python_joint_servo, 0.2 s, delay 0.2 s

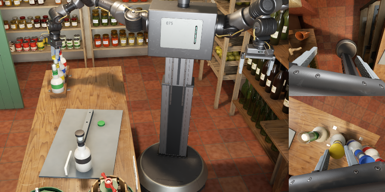R joints 70 128 -115 72 -43 26 82, -70 -823 241, 12 -9 -99, -63 -78 0, 42. L joints -31 137 47 119 -72 36 156, 430 343 504, 0 0 -100, 0 -100 0, 110. Torso joints 887. Base. Camera 1719 36 1187, -82 -12 -55, -15 99 1
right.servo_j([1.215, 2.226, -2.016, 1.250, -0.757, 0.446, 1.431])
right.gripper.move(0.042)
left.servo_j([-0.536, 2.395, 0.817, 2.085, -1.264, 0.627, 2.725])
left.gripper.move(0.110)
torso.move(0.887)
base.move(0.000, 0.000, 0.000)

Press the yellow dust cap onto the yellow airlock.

right.servo_j([1.238, 2.213, -2.044, 1.231, -0.748, 0.445, 1.427])
right.gripper.move(0.029)
left.servo_j([-0.535, 2.397, 0.819, 2.086, -1.264, 0.628, 2.728])
